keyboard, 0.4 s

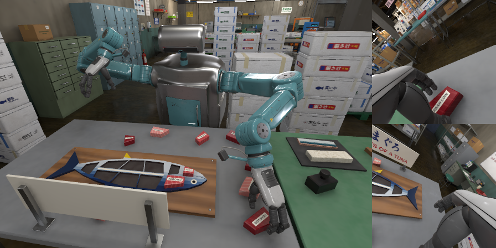R -365 253 772, 0 100 0, -67 0 -74, 96, tips 15 -12 123, 21 106 124, 4 106 125. L 194 456 325, 0 100 0, -35 0 94, 58, tips 16 -10 124, 21 -84 126, 4 -83 126. Base. Camera 492, -1 48 88, 100 2 0

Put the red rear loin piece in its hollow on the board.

L> f11 x12 thumb -1 -4 0 index 0 4 0 middle 0 7 0
